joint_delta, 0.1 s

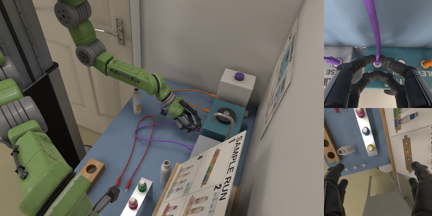R joints 27 14 60 44 117 155 101, 535 -417 278, 5 3 -100, 97 -22 5, 126, tips 18 -74 147, 18 74 147, -18 74 147, -18 -74 147. L joints -4 -16 21 83 5 -44 -71, 577 180 66, 77 1 -64, -1 100 1, 2, tips 18 7 146, 18 -11 145, -18 -5 146, -18 4 146. Torso joints 811. Base. Camera 710 -512 867, -27 65 -71, 91 41 3

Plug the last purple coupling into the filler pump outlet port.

R498509489499503495505500i500500500m500500500r500500500 L501531493473491521500498t500469478i500543468m500544463r500456463 B500500500
